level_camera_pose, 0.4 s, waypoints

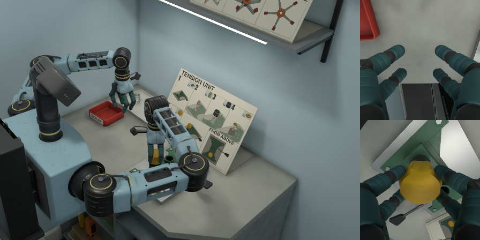R -30 1039 1234, 0 100 1, -10 -1 100, 34, tips 19 -25 130, 19 26 130, -19 27 130, -19 -26 130. L -177 998 1493, 0 100 0, 70 0 -71, 38, tips 19 27 131, 19 -27 131, -19 -27 131, -19 27 131. Base. Camera 1954, 3 58 82, 100 -6 0
R492760559500600501490499600034t500500500i500500500m500500500r500500500 L456749623500600500570500429038t500500500i500500500m500500500r500500500 B500500500

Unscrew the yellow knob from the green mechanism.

R492760558500600500481500598050t500490501i500509500m500509500r500490500 L456750623500600500569500428038i500501501m500501501r500499501
